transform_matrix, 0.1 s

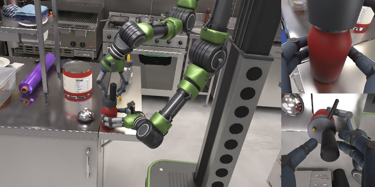R 443 224 171, -4 -1 -100, -98 -19 4, 36, tips 0 -27 146, 12 26 147, -12 26 146. L 450 221 57, 88 -44 -17, -45 -89 0, 57, tips 0 38 145, 12 -36 146, -12 -36 146. Base. Camera 330 1110 652, 0 -88 -48, -99 -5 9
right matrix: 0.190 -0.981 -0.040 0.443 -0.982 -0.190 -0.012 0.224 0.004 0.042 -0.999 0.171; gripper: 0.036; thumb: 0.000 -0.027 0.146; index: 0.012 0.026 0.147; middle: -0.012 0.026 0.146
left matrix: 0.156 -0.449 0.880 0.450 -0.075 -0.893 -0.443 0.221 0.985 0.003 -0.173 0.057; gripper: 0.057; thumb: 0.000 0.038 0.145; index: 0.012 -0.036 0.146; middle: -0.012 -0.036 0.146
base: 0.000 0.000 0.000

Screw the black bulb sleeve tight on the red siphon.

right matrix: 0.608 -0.793 -0.019 0.443 -0.794 -0.608 -0.018 0.224 0.002 0.026 -1.000 0.172; gripper: 0.027; thumb: 0.000 -0.024 0.145; index: 0.012 0.023 0.146; middle: -0.012 0.025 0.146
left gripper: 0.042; thumb: 0.000 0.012 0.139; index: 0.012 -0.015 0.142; middle: -0.012 -0.015 0.142
